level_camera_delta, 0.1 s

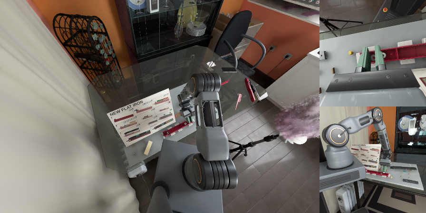R 228 764 350, 31 74 -59, -89 0 -46, 14. Base. Head 12 58. Camera 828, 0 85 53, 100 0 0

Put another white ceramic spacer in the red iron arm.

R500508500500500500497 B500500500
